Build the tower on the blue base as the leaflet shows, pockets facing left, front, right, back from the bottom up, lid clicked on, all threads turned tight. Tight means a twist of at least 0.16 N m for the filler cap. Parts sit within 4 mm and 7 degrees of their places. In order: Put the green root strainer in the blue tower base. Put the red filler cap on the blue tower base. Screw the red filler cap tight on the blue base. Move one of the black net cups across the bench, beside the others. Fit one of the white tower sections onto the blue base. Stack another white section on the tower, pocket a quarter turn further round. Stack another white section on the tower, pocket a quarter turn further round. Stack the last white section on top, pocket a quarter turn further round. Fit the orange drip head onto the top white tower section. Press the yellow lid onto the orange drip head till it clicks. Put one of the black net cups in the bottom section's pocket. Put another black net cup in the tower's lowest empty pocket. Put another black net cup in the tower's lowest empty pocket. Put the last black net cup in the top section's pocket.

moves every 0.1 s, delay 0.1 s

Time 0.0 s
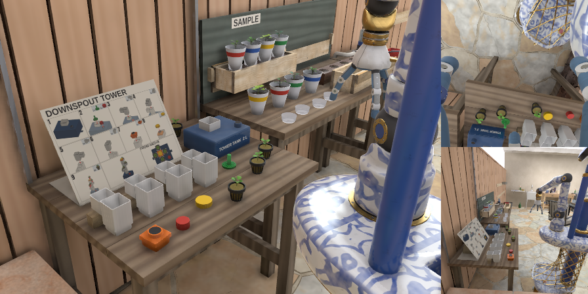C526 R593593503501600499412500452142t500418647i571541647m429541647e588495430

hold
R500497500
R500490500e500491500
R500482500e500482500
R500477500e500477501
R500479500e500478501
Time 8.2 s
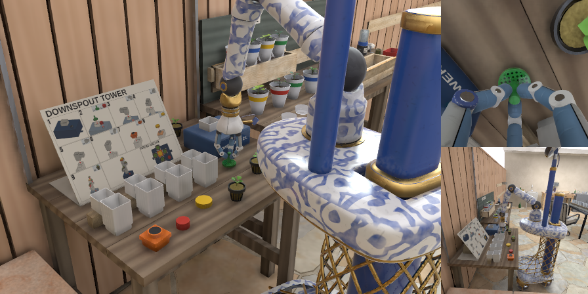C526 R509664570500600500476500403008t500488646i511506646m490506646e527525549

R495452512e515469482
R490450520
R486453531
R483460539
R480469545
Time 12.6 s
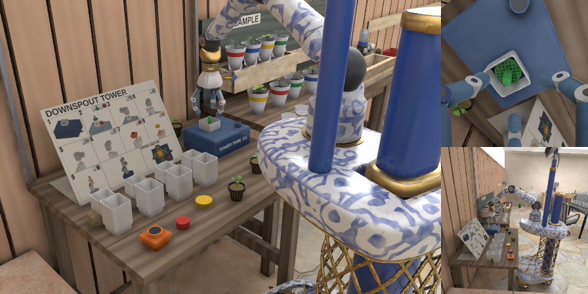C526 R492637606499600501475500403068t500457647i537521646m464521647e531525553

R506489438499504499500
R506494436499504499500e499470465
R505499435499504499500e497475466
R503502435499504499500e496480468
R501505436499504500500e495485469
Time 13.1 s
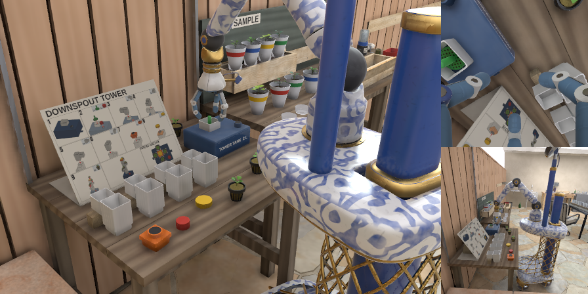C526 R493631575499600501469501405068t500458646i537521646m464521647e531508536

R500508436499503500500
R497511437499503499500
R494513438499504499500
R491516439499504500500
R490519440499503500500
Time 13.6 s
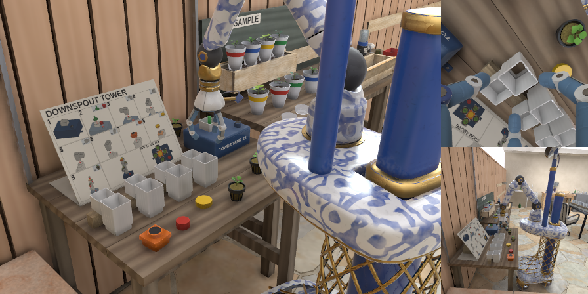C526 R491636543500600501462501407068t500458646i537521646m464521647e526503520

R488521441499503500500
R486523442499503500500
R484524444500503500500
R484525446500503500500
R484526448499503500500
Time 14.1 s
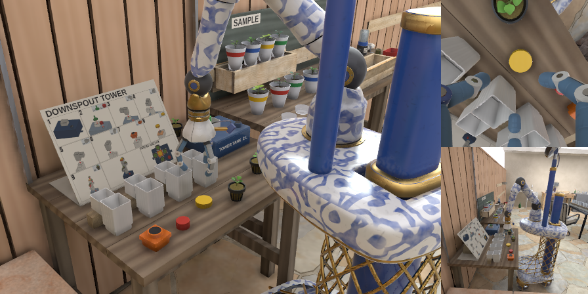C526 R483647512500600501457500410068t500458646i537521646m464521647e512509504

R485526450499503500500
R486526455499503500500
R488526461500503501500
R492522474
R496516486
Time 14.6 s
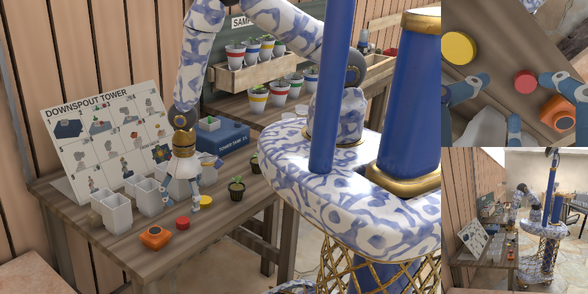C526 R475661488500600500452501412068t500458646i537521646m464521647e501521486

R499508495499500500500
hold
hold
hold
R500500500
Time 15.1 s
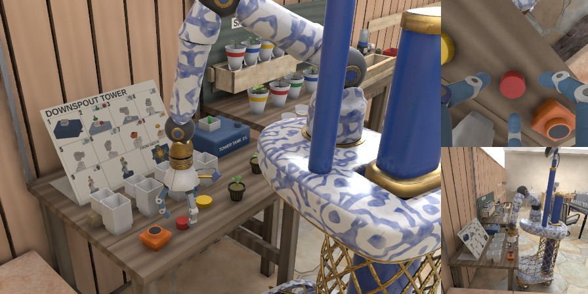C526 R474666484500600500452500412068t500458646i537521646m464521647e499525484

R500501500t500503500i498499500m502498500
R500506501t500508500i493496500m507496500
R499512502t500512500i490494500m510494500
R499515502t500512500i490494500m510494500
R500514502t500512500i490494500m510494500
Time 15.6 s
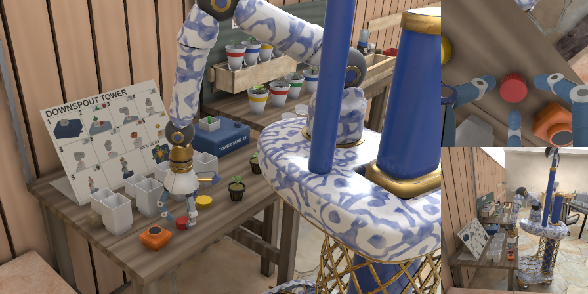C526 R474669485500600500452500412051t500467647i530517646m471517647e498527484

R500509501t500512500i490495500m510494500
R500505500t500507500i490494500m509495500
Rt500501500i499500500m501499500
Rt500509495i488493493m513493493
Rt500520490i476486485m525486484
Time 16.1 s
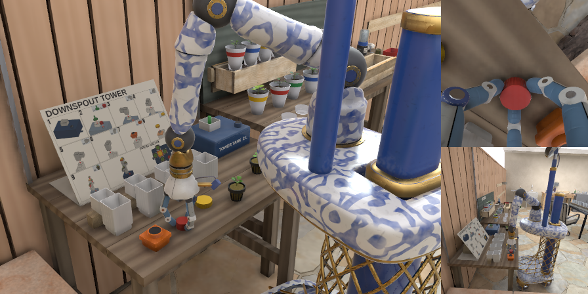C526 R474672485500600500452500412034t500476647i523513647m478512648e496531485

Rt500526485i468482478m532482477
Ri469483480m531482479
R500498500t500525487m530482480
R500493500t500524487
R501485501
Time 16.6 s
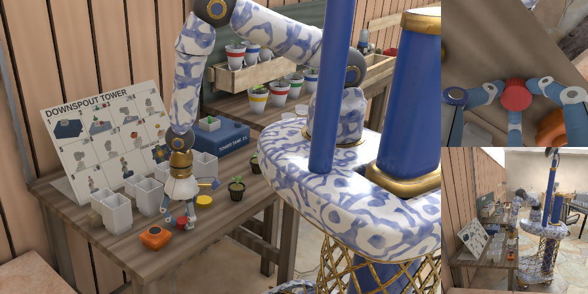C526 R474672485500600500452500412030t500479645i522512646m480512646e496531485

R502472507500499500500
R504462515500497500500e519467508
R509460529500493500500
R513464542500490500500
R516471551500489500500
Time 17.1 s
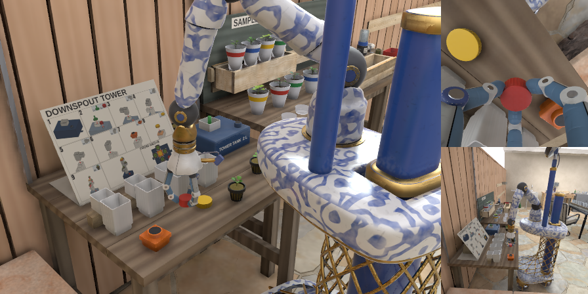C526 R476656493499600500458500409030t500479645i522512646m480512646e503518489

R517478555501488499500
R517483557501487499500
R518487558500487500500
R518490559500487500500
R518493559501487500500
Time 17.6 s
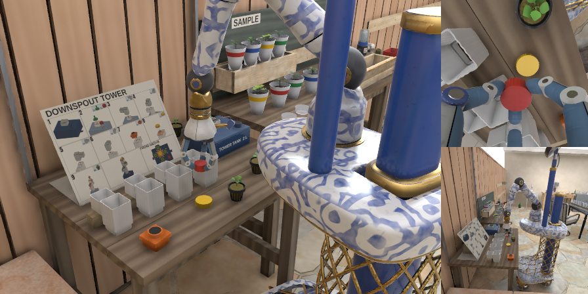C526 R486646522499600499479499402030t500479645i522512646m480512646e515508511

R517494559501487500500
R518495559501487500500e521501536
R518496559500487500500e521503535
R518497558500487499500e522505534
R518497559501487500500
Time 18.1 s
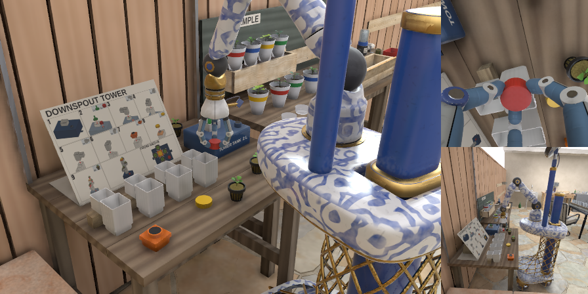C526 R497643552500600499503499400030t500479645i522512646m480512646e527508531

R518498558501487500500
R518498556501487500500
R517499555501488500500
R516499554501488500500i468483480m529481480
R516500553501488500500
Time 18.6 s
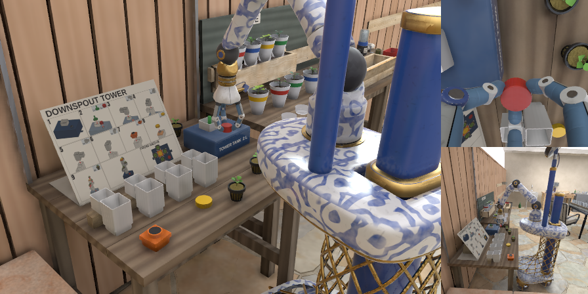C526 R507643582500600500525500403030t500479645i522512646m480512646e540513548

R515500552500488500500
R515501551500489500500e524521526
R514503547501490501500e528524527
R514504542501491501500e529526525
R510506531501493500500e520522518
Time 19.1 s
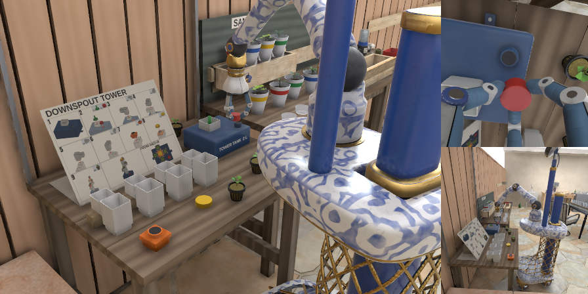C526 R516643607500600499544499410030t500479645i521512646m480512646e553523562

R506507519501496500500e509515510
R501505508
hold
hold
hold
hold
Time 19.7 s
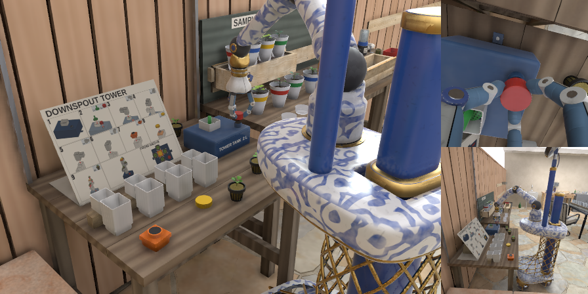C526 R518646614500600500549500413030t500479645i521512646m480512646e558530567

R500503499
R500507499500500499500
R499512499500500498500
R499515499
R500514499
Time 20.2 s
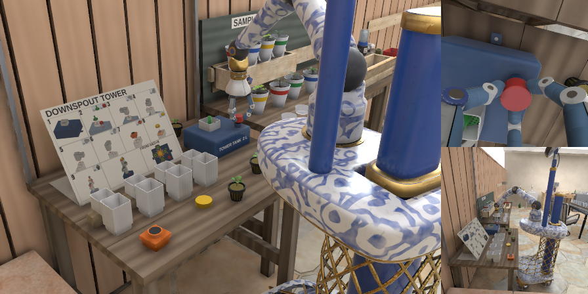C526 R518649614502600500549499413030t500479645i521512646m480512646e557532567

R501510500
hold
hold
hold
R500502499500511500500
R500503500500523500500
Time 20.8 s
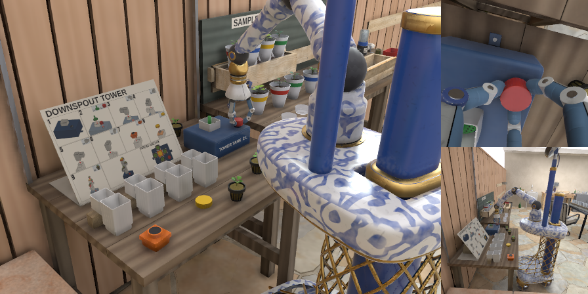C526 R518652614502600500549499413030t500479645i521512646m480511646e556534568

R500503500500537500500
R501503500499547500500
R501503500499554500500
R501503500499557500500
R501503499499558500500
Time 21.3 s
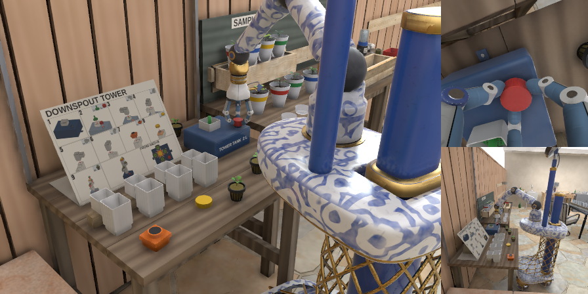C526 R518652614501600499484499401030t500479645i521512646m480511646e551533567

R501503499499559500500
R501503499499559500500
R501503498499558500500t500523488i468483479m530482480
R501503498499558500500
R501503498499559500500e481500492
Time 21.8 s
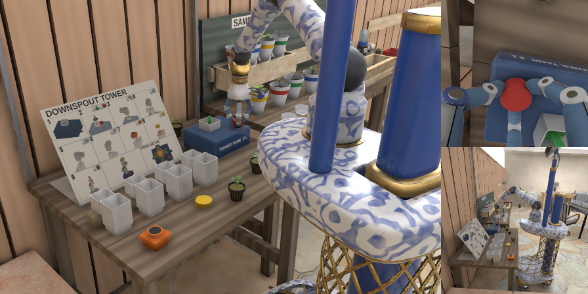C526 R519653614500600499407499463030t500479645i521512646m480512646e544532564

R501503498499559500500
R500503498499558500500
R500503498499558500500
R500503498499558500500
R500503498499559500500
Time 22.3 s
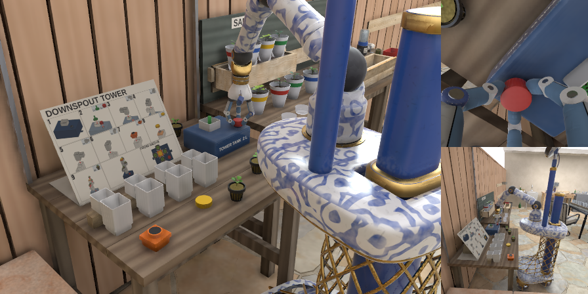C526 R519653614498600500421499561030t500479645i521512646m480512646e536531559

R500503498499559501500
R499503498499559501500
R499504499499558500500
R499504499499558500500
R499503499500559500500
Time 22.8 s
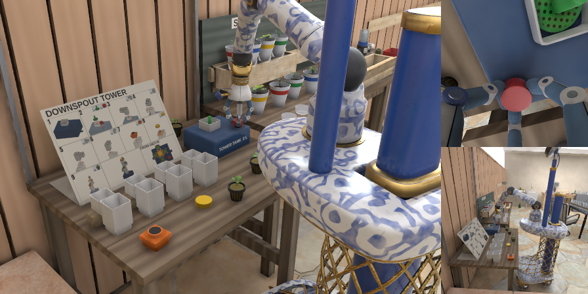C526 R518653613498600501512499599030t500479645i522512646m480512646e527533555

R499504499500559501500e480511490
R499504500500558501500e480513490
R499504500499558501500
R499504501499559500500
R500504501500559500500
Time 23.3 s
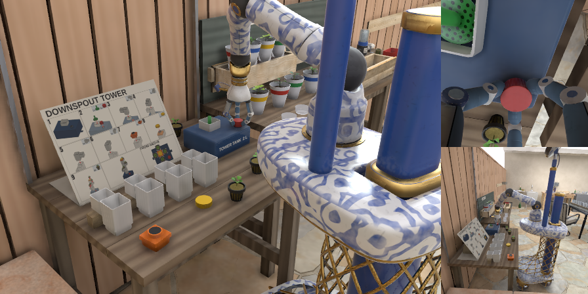C526 R518653613500600502591500540030t500479645i522512646m480512645e517537550

R500504501500558500500
R500504501500558500500
R500504501499558500500
R501504501500557500500
R501504501500553500500e490516495
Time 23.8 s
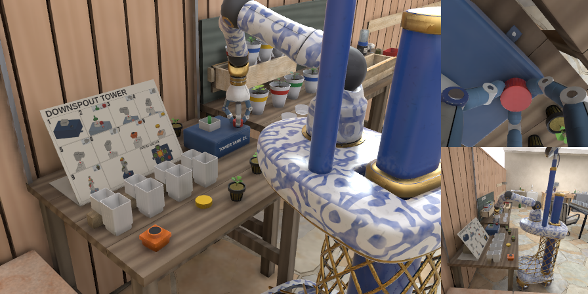C526 R518653614502600501582499442030t500479645i521512646m480512645e511543546

R501504501500544500500e492514496
R501504501500532500500e495510498
R501504501500518500500e498506500
Re499505501
hold
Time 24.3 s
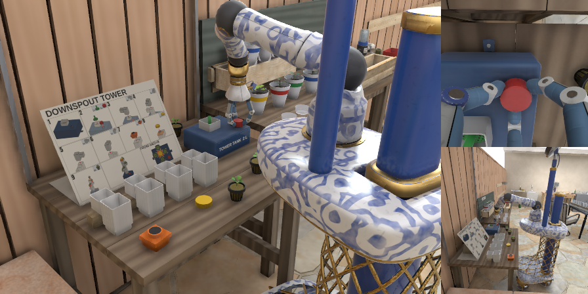C526 R518653614502600500528500404030t500479645i521512645m480512645e508548544

hold
R501502500t500517492i475487486m524486487
R500501500t500506498i491495497m509495497
R500501500t500499500i500500501m500500501
R500500500t500499500i501501500m499500500
Rt500499500i501501500m499501500
R500501500500498500500t500498499i501501499m499501499
R500501500500490500500t500494500i504503500m495503500
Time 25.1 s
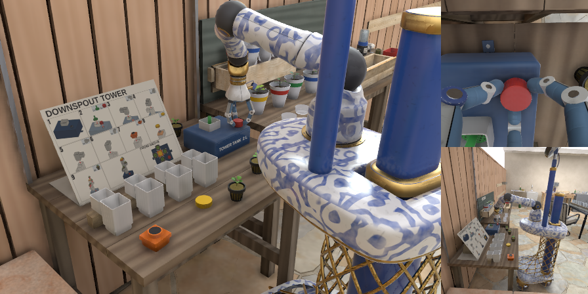C526 R518653614502600500527500404035t500476646i523513646m478513646e507548544

R500500500500479500500t500487500i510506500m490506500
R500499499500465500500t500490501i508504500m491505500
R499499499500454500500i504502500m495503500
R500500499500447500500
R500500499500444500500
